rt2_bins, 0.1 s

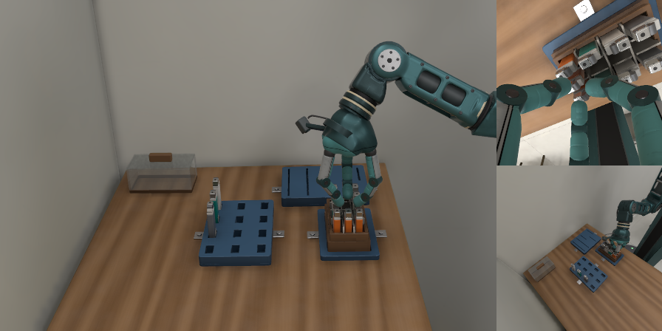R 296 221 105, -3 4 -100, -26 -97 -3, 19, tips 0 -18 152, 14 8 151, -16 9 152. Base. Camera -398 1017 686, 69 -57 -44, -66 -75 -6

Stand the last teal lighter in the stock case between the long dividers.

0 136 132 129 128 128 128 219 128 128 128 128 129 128 128 128 128 128 128 128
